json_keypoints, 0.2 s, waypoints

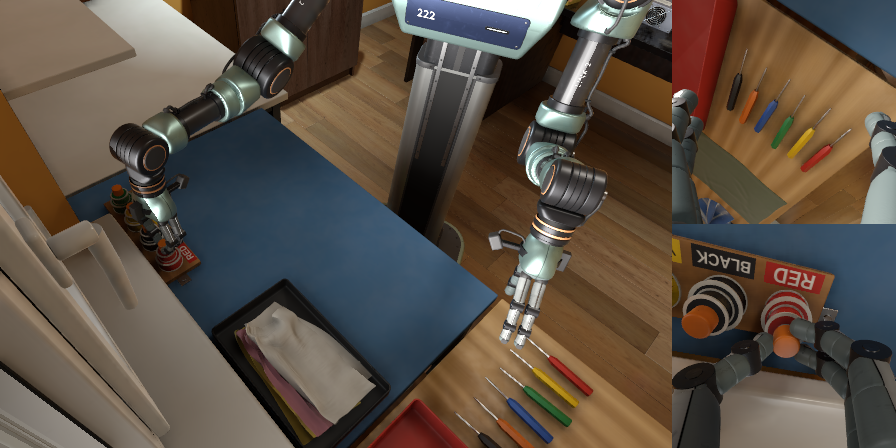R 598 -439 82, 8 -3 -100, 19 98 -1, 12, tips 0 -16 146, 12 13 147, -12 15 147. L 534 235 165, 40 0 -92, -92 0 -40, 126, tips 0 75 145, 12 -74 147, -12 -74 147. Base. Camera 1006 56 837, -61 -19 -77, -36 93 5
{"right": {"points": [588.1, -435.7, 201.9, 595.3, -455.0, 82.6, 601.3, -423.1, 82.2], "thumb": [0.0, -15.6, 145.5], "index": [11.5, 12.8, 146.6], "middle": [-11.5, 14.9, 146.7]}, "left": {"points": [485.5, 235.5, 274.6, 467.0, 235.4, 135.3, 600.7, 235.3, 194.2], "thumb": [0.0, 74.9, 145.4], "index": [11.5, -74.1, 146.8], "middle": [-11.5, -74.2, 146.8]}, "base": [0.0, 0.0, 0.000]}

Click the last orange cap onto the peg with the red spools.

{"right": {"points": [587.8, -436.4, 199.7, 596.0, -448.9, 80.2, 599.9, -429.3, 80.1], "thumb": [0.0, -5.4, 141.5], "index": [11.5, 5.7, 144.1], "middle": [-11.5, 5.0, 142.7]}, "left": {"points": [485.6, 235.9, 274.6, 466.9, 236.3, 135.4, 600.7, 234.8, 194.1], "thumb": [0.0, 74.2, 145.4], "index": [11.5, -73.4, 146.0], "middle": [-11.5, -73.7, 146.7]}, "base": [0.0, 0.1, 0.000]}
